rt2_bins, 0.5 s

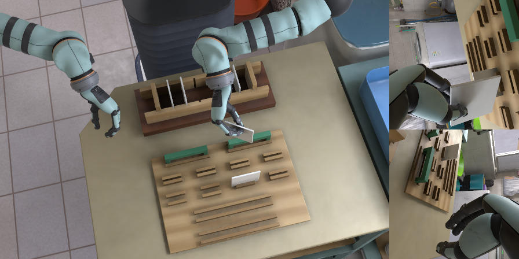R 464 -265 167, 41 -34 -85, 64 77 1, 21, tips 13 22 105, 18 56 105, 3 56 105. L 537 48 157, 44 54 -72, -78 63 -1, 0, tips 12 -33 105, 18 -46 106, 5 -46 105. Base. Camera 974 -102 1232, -39 4 -92, 22 97 -5

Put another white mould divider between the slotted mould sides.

0 128 128 128 128 128 128 189 128 128 128 128 128 128 128 128 128 77 87 128 128 129 54 255 128 128 128 128 128 128 128 128 128 128 128 128
